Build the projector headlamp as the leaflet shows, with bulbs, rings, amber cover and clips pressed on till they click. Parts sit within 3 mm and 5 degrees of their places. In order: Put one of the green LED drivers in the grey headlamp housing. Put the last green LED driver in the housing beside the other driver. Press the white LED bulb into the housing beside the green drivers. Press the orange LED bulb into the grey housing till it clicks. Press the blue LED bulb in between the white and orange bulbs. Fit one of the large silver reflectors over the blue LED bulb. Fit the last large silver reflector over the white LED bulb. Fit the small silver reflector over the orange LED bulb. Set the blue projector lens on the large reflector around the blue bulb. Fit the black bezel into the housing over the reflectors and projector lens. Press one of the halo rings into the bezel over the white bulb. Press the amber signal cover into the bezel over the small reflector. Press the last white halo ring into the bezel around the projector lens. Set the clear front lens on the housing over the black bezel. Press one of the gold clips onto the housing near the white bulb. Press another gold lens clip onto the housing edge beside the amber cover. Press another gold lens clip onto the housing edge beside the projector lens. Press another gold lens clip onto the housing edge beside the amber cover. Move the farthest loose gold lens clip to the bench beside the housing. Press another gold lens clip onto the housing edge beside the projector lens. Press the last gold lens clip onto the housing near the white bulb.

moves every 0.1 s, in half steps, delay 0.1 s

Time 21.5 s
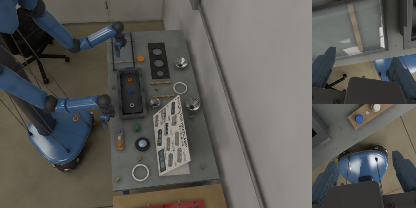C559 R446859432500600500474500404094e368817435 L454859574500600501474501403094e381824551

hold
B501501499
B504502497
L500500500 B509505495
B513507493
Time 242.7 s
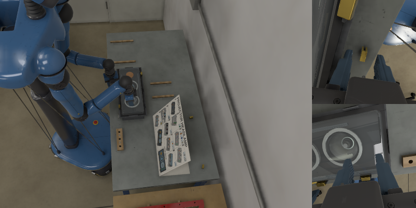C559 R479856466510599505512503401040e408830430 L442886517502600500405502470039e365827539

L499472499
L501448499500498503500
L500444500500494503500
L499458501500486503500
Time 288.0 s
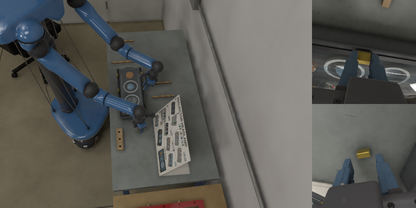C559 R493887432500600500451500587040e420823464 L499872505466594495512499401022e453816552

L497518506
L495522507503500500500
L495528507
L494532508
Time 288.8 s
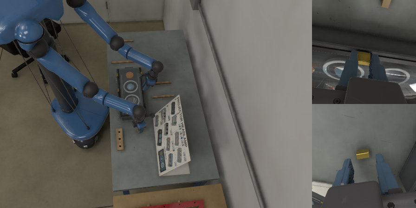C559 R492887432500600500451500587040e420823464 L499873504466594494513498401023e453816553

hold
hold
R506506500500504500500 L494532508
R503512500500506500500 L495522507
R503522500500504500500 L498510504
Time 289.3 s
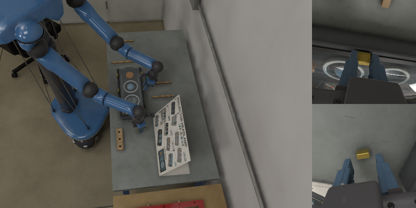C559 R492887432500600500452500588040e420823464 L499873504466594494513499401023e453816552

R503528500500502500500 L500502503
R500518500 L500500503
R500504500
hold
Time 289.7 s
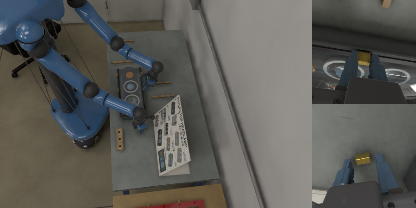C559 R493892432500600500454500589040e420823464 L499873504466594495512500401023e453816552

R499498501500500500460
hold
hold
hold
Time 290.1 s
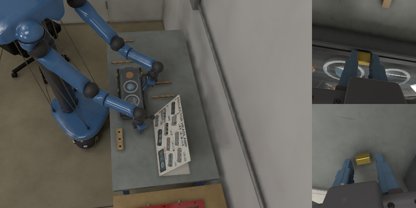C559 R493892432500600500454500589040e420823464 L499873504466594495512500401023e453816552

hold
hold
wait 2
L500500503500500500510
L500500503500500500508
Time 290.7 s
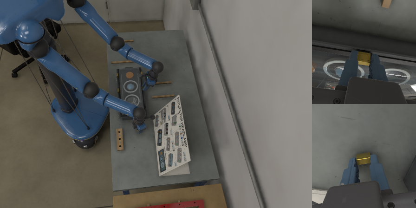C559 R493892432500600500454500589023e420823464 L499873504466594495512500401023e453816552

hold
hold
R501488501 L500490503501500499500
R501464504500502500500 L501474510
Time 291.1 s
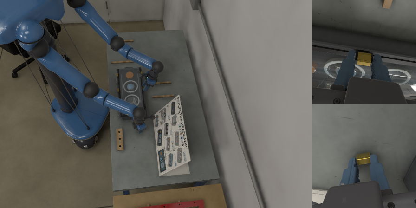C559 R493891432500600500454500589023e420823464 L499873505466594496512500401031e453816553

R504442516500504500500 L502470514499498493500
R507430534500508500500 L505480514495496486500
R512424549500512500500 L509492524491498478500
R516424559500516500500 L511496542489498473500
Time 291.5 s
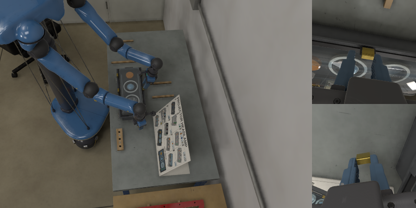C559 R494881436500600500457500590023e419824466 L500868507472596494514498401031e450821555

R515428564500516500500 L510498561491498470500
R515434564500516500500 L509500581494498467500
R518452570500518500500 L504500594499500469500
R519472580501522501500 L495500599501500472500
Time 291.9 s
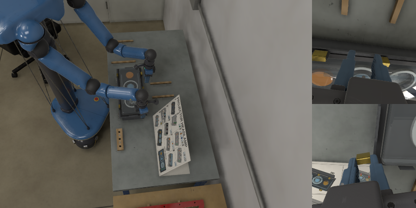C559 R497865449501600500468501595023e422824472 L502868520494599487513488402031e440836566

R519492583501522501500 L485500600504500475500
R519504577500520500500 L477500599504500478500
R516514562500516500500 L469500593505500482500
R508524539500510500500 L462504589506500486500
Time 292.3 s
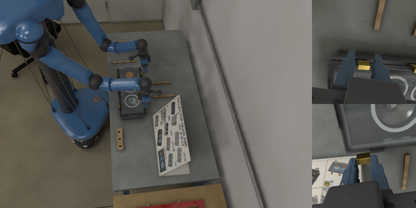C559 R502862469500600500485500599023e425823482 L499868545516598489510487401031e423849581

R503524519 L463510575506498492500
R500514506 L468518551506498500500
L480520529506500503500
L492512512
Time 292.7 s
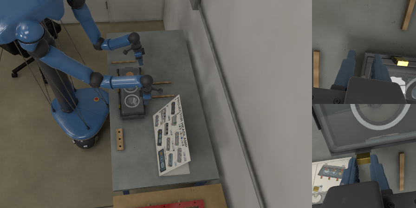C559 R502866472500600500488500599023e425823483 L491870559520598493511490401031e414853586

hold
hold
hold
R500500500
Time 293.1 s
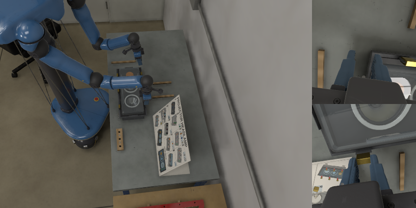C559 R503866472500600500488500599023e425823483 L491871560520598493511491401031e413853587

R499502499
R499506499
R497508500500502500500
R499510501
R500510500
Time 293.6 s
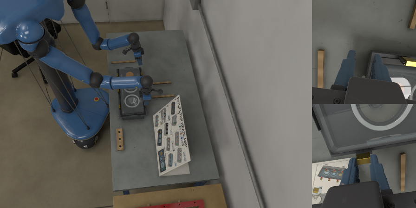C559 R502868472500600500489500599023e424824483 L491871560519598493511491401031e414853586

R500508500
R500508500
R500510500
R500508500
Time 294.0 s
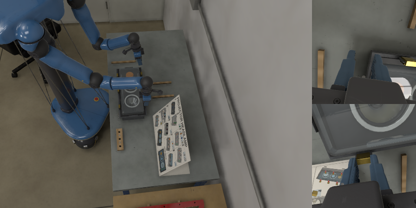C559 R502870472500600500489500599023e424824483 L491871560519598493511491401031e414853586

R500508500
R499508501
R499506501
hold
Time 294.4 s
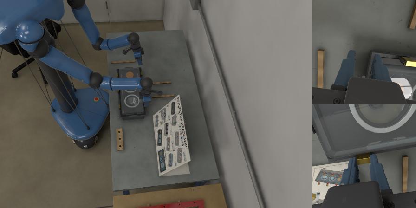C559 R502872472500600500489500599023e424824483 L491871560519598493511491401031e414853586

hold
R500500500
hold
R499502499
R497506500
R497512500
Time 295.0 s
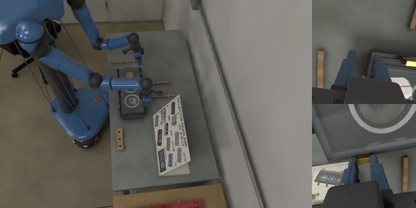C559 R502872472500600500489500599023e424824483 L491871560520598493511491401031e414853586

R496516501
R494520500
R494526500
R492530500
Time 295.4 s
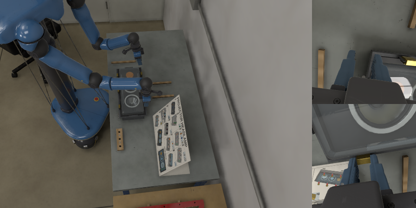C559 R502872472501600499489501599023e424825483 L490871560520598493511491401031e413853586

R492536500
R492540500
R489542499
R489542499
